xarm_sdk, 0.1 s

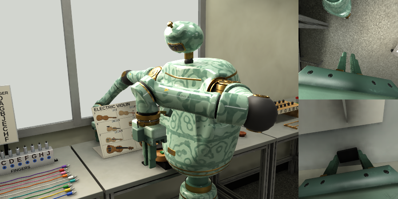R 217 -715 17, 0 0 -100, 99 10 0, 57. L 420 299 314, -1 0 -100, -7 100 0, 13. Base. Camera 785 976 684, -47 -85 -23, -87 49 -3
right.set_servo_cartesian([217.5, -715.1, 17.1, -179.7, 0.2, 95.8])
right.set_gripper_position(441)
left.set_servo_cartesian([419.5, 299.3, 313.8, -180.0, -0.3, -176.0])
left.set_gripper_position(100)
base.move(0.0, 0.0, 0.0)

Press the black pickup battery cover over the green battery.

right.set_servo_cartesian([217.7, -715.2, 34.7, -179.8, 0.1, 95.7])
right.set_gripper_position(363)
left.set_servo_cartesian([419.5, 299.5, 313.9, -179.9, -0.3, -176.0])
base.move(0.2, -0.2, 0.0)
